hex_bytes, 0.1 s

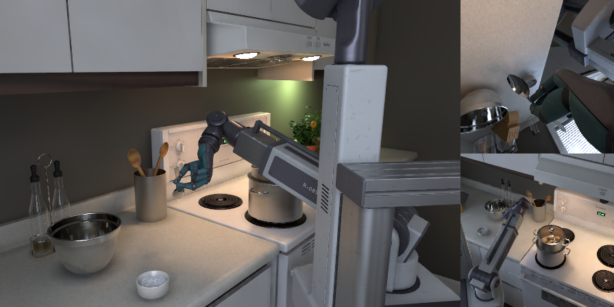R -143 324 1043, -82 30 -48, 54 70 -47, 0, tips 15 40 121, 24 55 121, 6 54 122, -8 29 65, -17 31 57. Camera 538, 0 22 98, 100 0 0

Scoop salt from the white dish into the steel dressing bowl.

73F8B48DB7BD7347FAFFF800800800800800800800800800800800800800800800
